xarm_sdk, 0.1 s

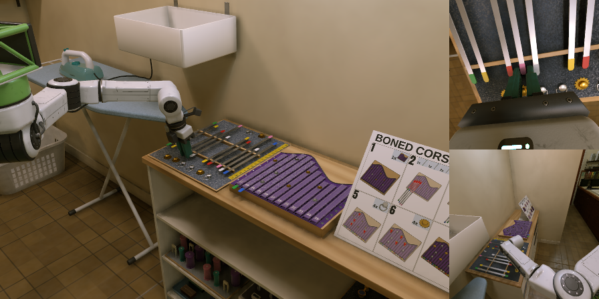R 881 -155 26, 22 -8 -97, -35 -94 0, 15. Base. Camera -269 -798 752, 81 34 -48, 38 -93 -3
arm.set_servo_cartesian([880.7, -155.2, 26.2, -179.8, -13.6, -20.5])
arm.set_gripper_position(134)
base.move(0.0, 0.0, 0.0)

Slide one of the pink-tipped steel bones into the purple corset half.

arm.set_servo_cartesian([880.4, -154.7, 26.6, -179.8, -13.7, -20.5])
arm.set_gripper_position(0)
